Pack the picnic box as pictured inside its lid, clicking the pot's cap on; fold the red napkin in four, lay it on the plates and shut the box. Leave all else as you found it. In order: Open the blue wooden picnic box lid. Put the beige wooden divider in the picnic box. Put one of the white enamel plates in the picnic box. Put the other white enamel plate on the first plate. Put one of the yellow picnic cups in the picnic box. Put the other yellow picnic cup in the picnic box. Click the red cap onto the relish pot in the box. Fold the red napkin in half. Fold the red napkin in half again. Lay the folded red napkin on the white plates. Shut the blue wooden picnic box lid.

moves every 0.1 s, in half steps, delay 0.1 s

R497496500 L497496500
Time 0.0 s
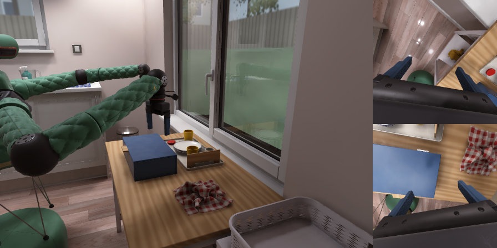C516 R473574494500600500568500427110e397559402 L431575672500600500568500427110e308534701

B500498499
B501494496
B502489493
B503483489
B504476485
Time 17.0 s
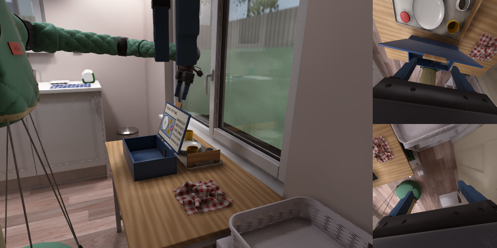C516 R497496327500600500529500404110e388481276 L495544545474596490537500407086e407481625

hold
hold
hold
L497498500
Le513496489
R497498500
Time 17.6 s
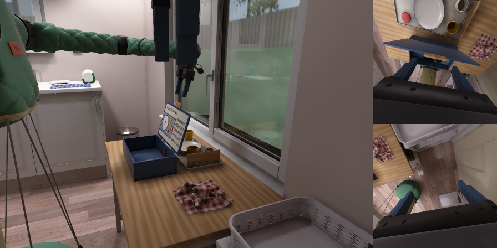C516 R497496327500600500529500404110e388481276 L496543545474596490537500407086e407480625

R497500500
R497502500
R496502502502502501500
R496502502
R496504499
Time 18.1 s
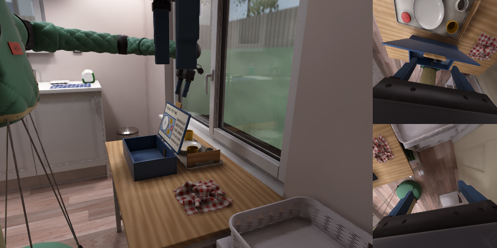C516 R497498327499600501529501404110e388482276 L496543545474596490537500407086e407480625

R496506499501502498500e508506503
R497508500503502500500
R497508500
R497512500502502501500
R497512500503504502500e512502504
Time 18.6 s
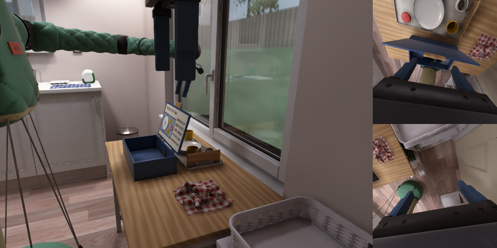C516 R497501327499600502527502404110e387484276 L496543545474596490537500407086e407480625

R497512500e512504504
R497514500504502501500e506506502
R496518502504502501500e506502502
R496518502504504501500e506502502
R498520503503504502500e512502504
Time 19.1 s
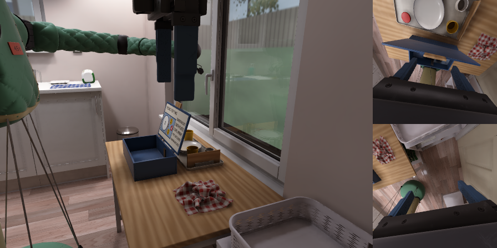C516 R497506327498600506524506403110e387488276 L496543545474596490537500407086e407480625

R499520504503504502500e512506504
R499522504503502502500e514510505
R498524506504502501500e508508503
R497524508504504501500e508506503
R499526509506504502500e508510503
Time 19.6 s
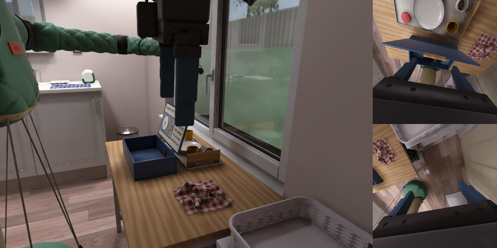C516 R498513328496599509521510403110e387493277 L496543545474596490537500407086e407480625

R500526510506502502500e514508505
R501530513506502502500e514508505
R501530516506504502500e514506505
R501530516506504502500e515510506
R500530517506502502500e515510506
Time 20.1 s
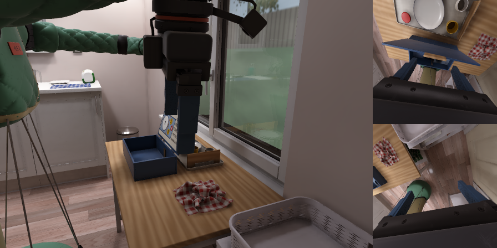C516 R499521331494599515518516403110e387499278 L496543545474596490537500407086e407480625

R500532520506502502500e517510507
R504534522508502503500e517510507
R504534525508502503500e523508509
R505534528507502505500e523512509
R505534531505502503500e525512510
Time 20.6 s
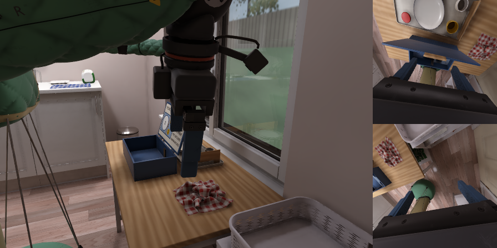C516 R500531337491597521516522404110e390506281 L496543545474596490537500407086e407480625

R506534533506502502500e525510510
R506534536508500503500e525510510
R505534538508500503500e528512513
R507532542508500503500e530514514
R507532545506500502500e531514515
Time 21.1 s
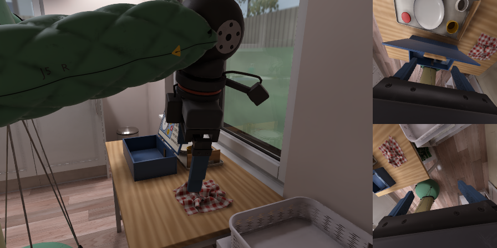C516 R503541346488596527515528405110e394512284 L496543545474596490537500407086e407479625

R508532547506500502500e534516517
R506532551505498503500e536518518
R506530553508498503500e538522522
R508528555508498503500e540524523
R509526556506498502500e542526527
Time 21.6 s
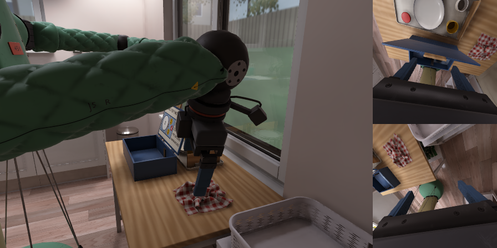C516 R506550359485594532515534407110e401516287 L496543545474596490537500407086e407479625

R510526559505498503500e543528529
R509522560505498503500e545526530
R509524563505496503500e546530533
R508520565504496501500e547526534
R508518565504496501500e546526535
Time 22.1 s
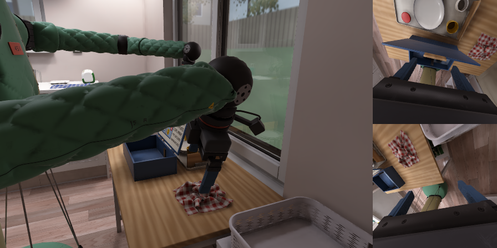C516 R509557374481592535516538409110e410520293 L496543545474596490537500407086e407479625

R508516565503496502500e548526536
R508514565502496501500e549522538
R508514567502496501500e550518536
R508512567502496501500e552514537
R508508565502496501500e549512538
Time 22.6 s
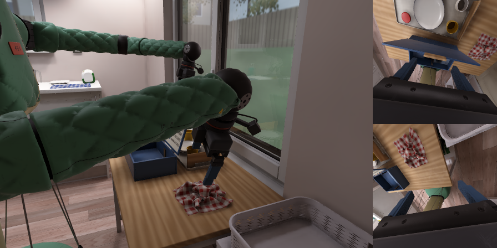C516 R512562391478591536519540410110e421522299 L496543545474596490537500407086e407480625

R505506565502494501500e551510539
R505506565500494500500e551508539
R505506562500494500500e551504539
R505504562498494499500e551500539
R504502560497496500500e551496539
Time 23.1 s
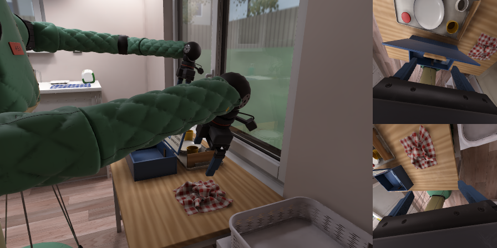C516 R514564408475591534524540411110e432521307 L496543545474596490537500407086e407479625

R503500558497496500500e551496542
R502498556497494500500e548494539
R502500553497494498500e548492539
R503500551497496498500e548488539
R504498547496496499500e547484538
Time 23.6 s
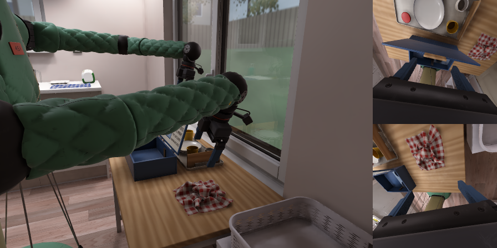C516 R516565422474592530528537411110e442517314 L496543545474596490537500407086e407479625

R503496544496494499500e547482538
R503496541494494498500e545480537
R501496540494496498500e542482537
R503494537494496498500e540478536
R503494534495496497500e539476535
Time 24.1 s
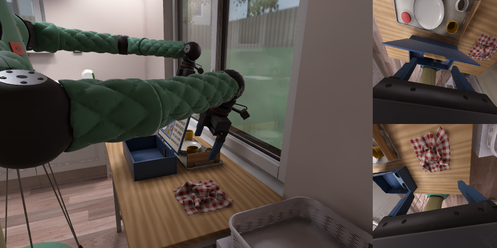C516 R517565432473593524532532411110e451510320 L496543545474596490537500407086e407479625

R502494531493496495500e539472535
R503494527492498497500e537472534
R505492523492498497500e538472537
R505492521492498497500e533474533
R503492520493498495500e531472532
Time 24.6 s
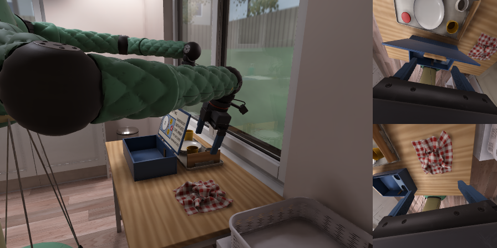C516 R519565439475595517535526410110e459501326 L496543545474596490537500407086e407479625

R503492517493498495500e530472531
R505492513492498497500e528472530
R507490510492498497500e530470534
R506492509492498497500e527472531
R505492506493500495500e525472530
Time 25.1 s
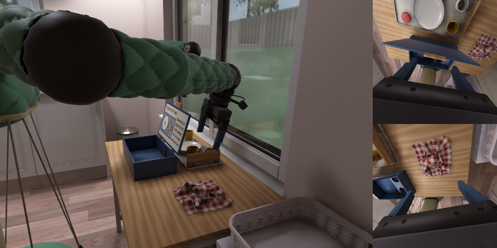C516 R521564442478597511537519409110e464492330 L496543545474596490537500407086e407479625

R507490505493500495500e523472529
R508490503493500495500e522474528
R506490502493498495500e520476527
R504492501492500497500e519478526
R507490500492500497500e519474526
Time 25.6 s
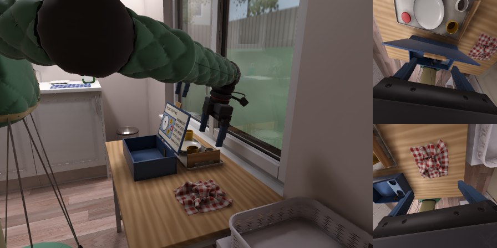C516 R523562442481598505538512408110e467484334 L496543545474596490537500407086e407479625

R507490500493500495500e517478524
R506490499493500495500e515482523
R505490496495500497500e515478523
R505492496495500497500e515478523
R505490496495500497500e514484522
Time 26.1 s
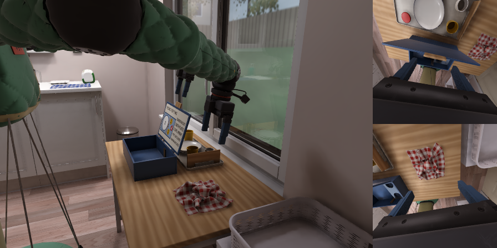C516 R525561442484599500538506408110e469476336 L496543545474596490537500407086e407480625

R504490498e514486522
R505490496497500498500e514486522
R502492497495502497500e512492521
R502492497e512496521
R501494498497500498500e512498521
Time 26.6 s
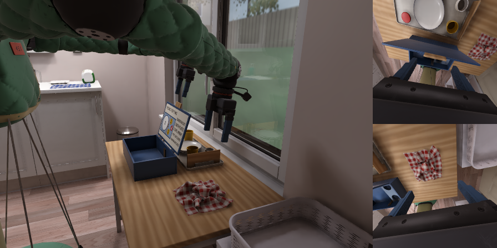C516 R527559441486599497538502407110e470472337 L496543545474596490537500407086e407479625

R502494497e512496521
R501494498498500499500e512496521
R501492498
R498494499498500499500
hold
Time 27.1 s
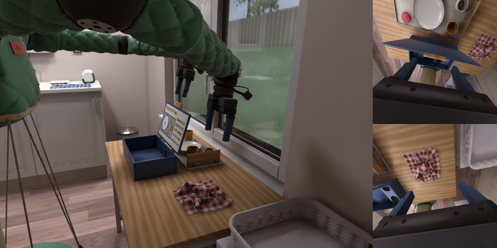C516 R528559440487599495538500407110e470470338 L496543545474596490537500407086e407479625

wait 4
R494494501
hold
hold
hold
R498504520500500500460 L484502518500506497494
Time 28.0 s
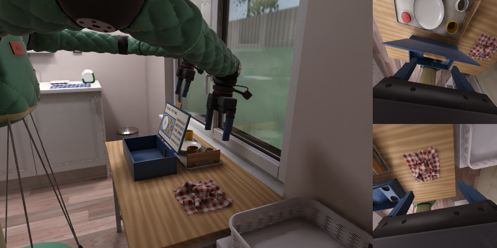C516 R527558440487599495538500407110e470470338 L496543545474596490537500407086e407479625

R499516543499500502460 L469510540501514496500
R499528570499500502460e541522576 L450518567500524493500
R499536590499500502460e547522593 L438522584501532491500
R500540600500500500460e547528603 L429524592500536490500e465508524
R500544603500500500465e544536607 L428526591500536490500e420508551
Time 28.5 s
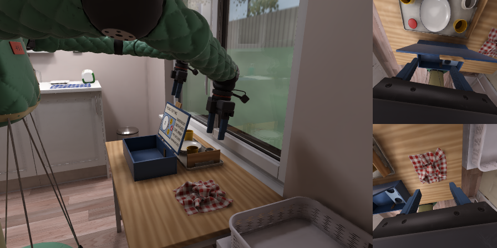C516 R528565455486599494538500407070e478473353 L486547559478597495519499402080e392480636

R503546603499500502500e541540615 L425524594498536489500
R503546603e537542620 L425526594498536489500
R503546606500502500500e532544621 L428526594500538490500
R506546605500502500500e527548625 L428528594500538490500
R513542603e519546622 L431522590500536490500
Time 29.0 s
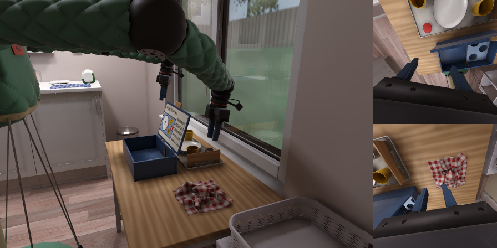C516 R529578482484599493537500407035e486482380 L467555584486599500485498401080e364481650

R517544600500500500500e514550628 L429524589499536492500
R509548597500500503500e509554629 L428526587499538492500
R499552598500500503500e501556626 L429524589497538490500
R485554590499500502500e494556616 L430522585497536490500
R475552583499500502500e489554608 L435522581499532492500
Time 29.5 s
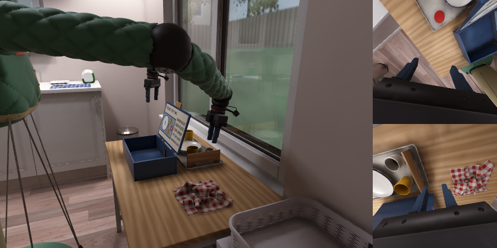C516 R531591509482598492537500407035e488492408 L449562608495600501454498411080e335481657

R476542564e489546591 L447518563497526493500
R484528543 L463510542499518494500
R492512519 L482502519500510497500
hold
hold
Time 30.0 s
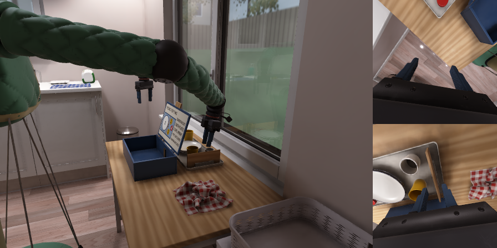C516 R527600521481598492537499407035e487498419 L439566620500600499438499421080e322481658

L498496499
R498496499
hold
R500496497 L499496494
R502496494
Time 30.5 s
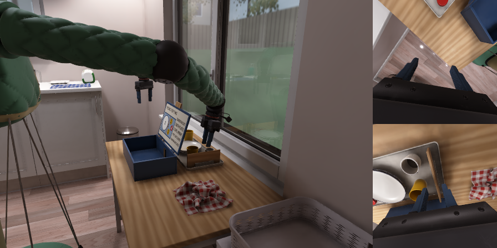C516 R527600522481598492537499407035e487498419 L439566621500600499439499421080e322481658

hold
L500494497
hold
hold
R495510497
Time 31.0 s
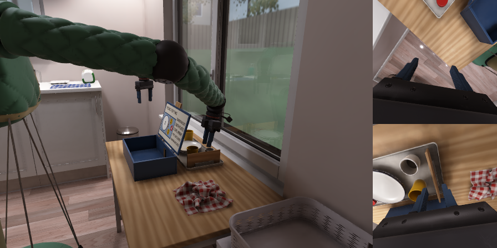C516 R528600521481598492537500407035e487498418 L440566620500600499439499421080e322481658

R493526495
R490542493502502501500
R489546495
R490542493e490534525
R492530494e491526526
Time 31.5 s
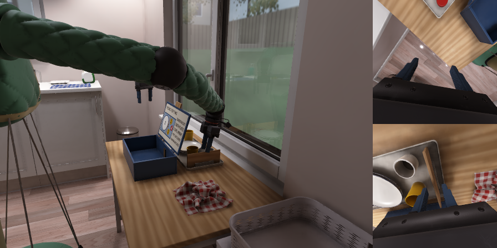C516 R526609520480598493536500407035e485504419 L440566620500600499439499421080e322481658

R495514497e494516525
R497504498e495514524
Re495514521
R498498496500500500465
R498498496
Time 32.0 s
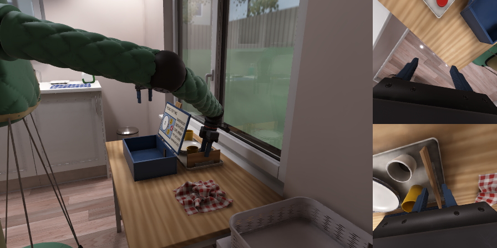C516 R525612520480598493536500407035e485505419 L439566620500600499439499421080e322480658

hold
hold
hold
hold
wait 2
R498474499
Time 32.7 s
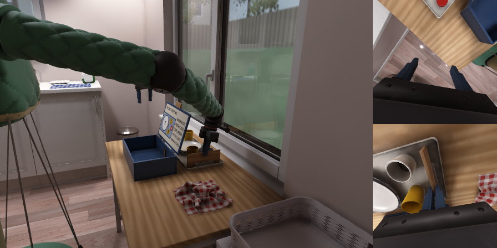C516 R525612520480598493536500407005e485505419 L440566620500600499439499421080e322480658

R501452496
R507438483499500502500
R514442463e506478485
R520452431499500504500e508478464
R520464404498498506500e505484442
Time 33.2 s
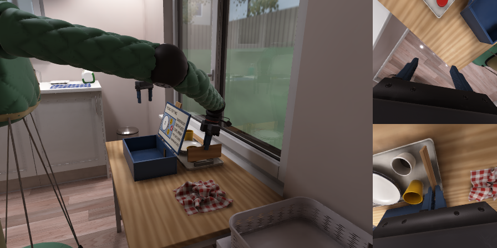C516 R527601515480598492536500407005e487497411 L440566620500600499439499421080e322481658

R493458397498498506500e503482421
R459446402e501472410
R435438412498500503500e496466406
R426434421e492460411
R423434425e489466416
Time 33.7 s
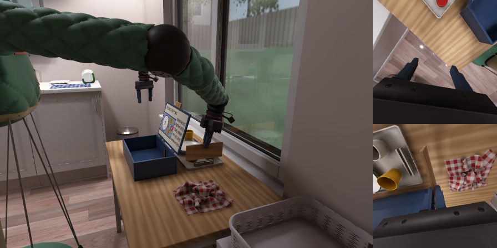C516 R520589491477597491537500407005e487487384 L439565620500600500439500421080e322481658

R420434430e485468418
R409438442e486470434
R397446458499500504500e487474446 L500498497
R393460492e496486482
R389474524e504496515
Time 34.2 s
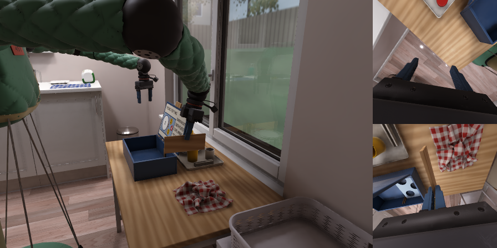C516 R497574477475596491537500407005e483478365 L439566620500600499439499421080e322480658

R395496558498500503500e515512555 Le514504500
R407508579e521524581
R415522592499500504500e522534599
R428522594e519530604
R434530596500500503500e516534612
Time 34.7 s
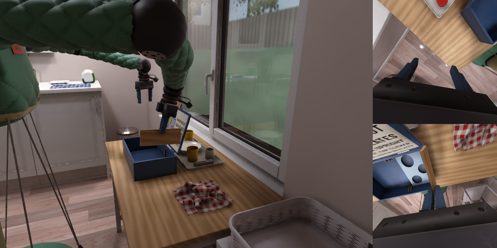C516 R473575495473596489537500407005e487482383 L440566620500600499439499421080e322481658

R442530599
R445534601500500503500
R450532597
R465524573e497532591
R475516549500500500500e496520564
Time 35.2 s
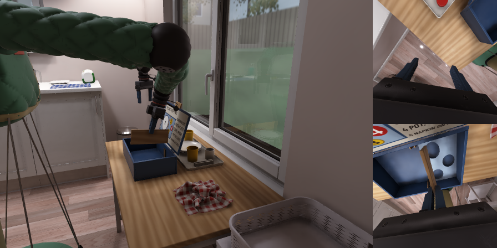C516 R459584520471595488537500407005e488491409 L440566620500600499439499421080e322480658

R487506525e497516539
Re498512520
hold
hold
R497506498502498501500
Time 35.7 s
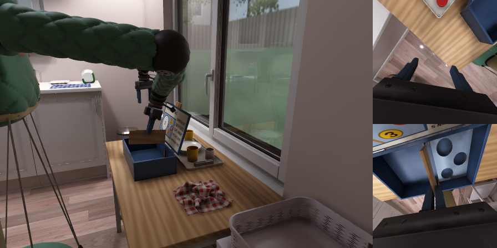C516 R457586525471595488537500407005e488492413 L440566620500600500439500421080e322481658

R497516498
R498522496
R500518497
R503512500
R504508501501500498500
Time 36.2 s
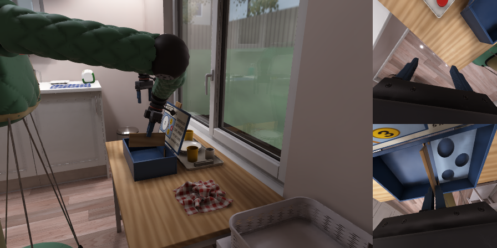C516 R457591525471595489538501407005e488495413 L440566620500600499439499421080e322481658

R503506500503500492500
R498508496505500489500
R495514497505500486500
R493520495505500486500e499502512
R495526497504500491500e498508513
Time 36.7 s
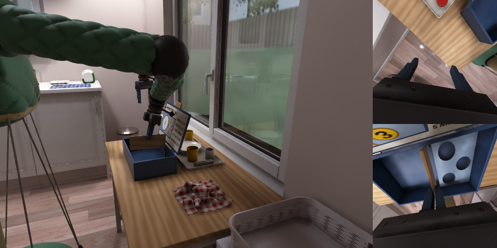C516 R457594525478597491538500407005e488495413 L439566620500600500439500421080e322481658

R497528498
R498538496
R497544498
R497548498
R497546498
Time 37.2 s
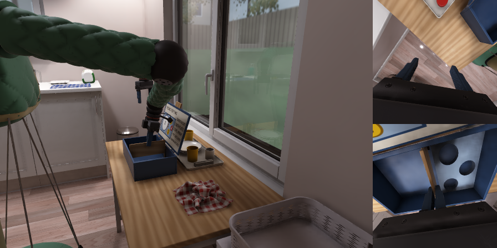C516 R456604525480598492538500407005e486501414 L440566620500600499439499421080e322481658

R497536498e493526517
R497524498
R498510499
hold
hold
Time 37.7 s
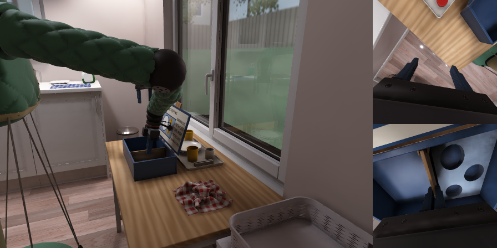C516 R456611525481598492538500407005e486504416 L440566620500600499439499421080e322480658

R498500499500500500525 L515510489496492502460
R498496499 L536526477489480505460
R500478497 L560546464483468507460
R501456498 L577560454478458507460
R506438492501496498500 L587568447474452506474
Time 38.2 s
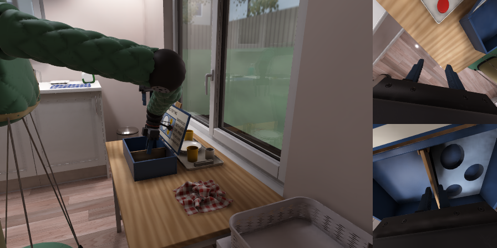C516 R456609525481598492538500407030e486502415 L449573615497599490453490412040e336485657

R510432480501492498540e509460484 L588566445474450506500
R526436453502482497540e509458460 L590566446472450505500
R546446429503472495529e508456437 L592566447472450502500
R559454410503464495500e505458425 L594568447472450502500
R566454404503462495500e501456420 L597566446470450501500
